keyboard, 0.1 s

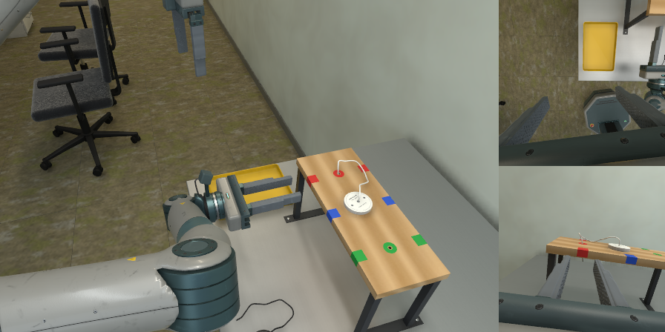R 93 607 595, 96 -1 28, 28 0 -96, 45. L -144 390 828, 0 100 0, 42 0 -91, 128. Camera 807, 0 67 74, 100 1 0

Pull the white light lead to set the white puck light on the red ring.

R> d13 f4 w4
